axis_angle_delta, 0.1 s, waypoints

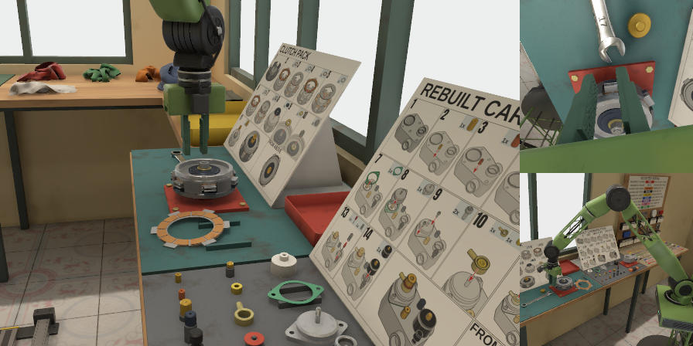R 858 149 869, 0 1 -100, 85 -53 0, 24. Base. Camera 185 -480 1154, 77 54 -33, 58 -81 4

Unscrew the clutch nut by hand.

position: -4.3 -5.9 1.9; rotation: -0.35 0.65 0.68 0.8
base: 0.0 0.0 0.0
